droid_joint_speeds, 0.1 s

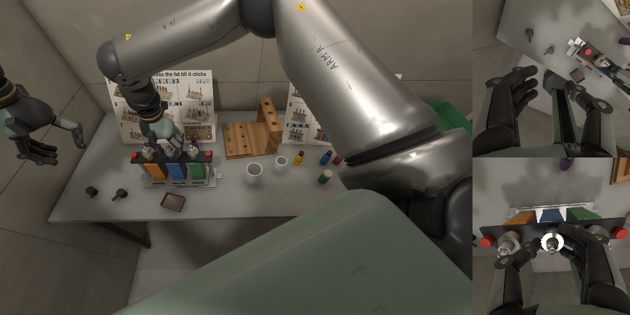R joints 112 2 -119 83 -64 25 -75, 551 10 177, -1 0 -100, -40 -92 1, 33, tips 0 -24 145, 23 20 146, 0 26 147, -23 21 146. L joints 129 33 -124 96 -76 30 -119, 557 231 301, 0 0 -100, 7 -100 1, 44, tips 0 32 145, 23 -30 147, 0 -30 147, -23 -30 147. Torso joints 752. Base. Head -26 55. Camera 121 -30 667, 51 -25 -82, -43 -90 0

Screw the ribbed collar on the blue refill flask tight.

[-0.24, 0.09, 0.35, -0.12, -0.37, -0.22, 1.86, 0.86, 0.000, 0.000, 0.000, 0.000, 0.000, 0.000, 0.000, 0.000, 0.000, 0.000, 0.000, 0.000, 0.00, 0.00, 0.00, 0.00, 0.00, 0.00, 0.00, 0.65, 0.000, 0.000, 0.000, 0.000, 0.000, 0.000, 0.000, 0.000, 0.000, 0.000, 0.000, 0.000, 0.000, 0.000, 0.000, 0.00, 0.00, 0.00]
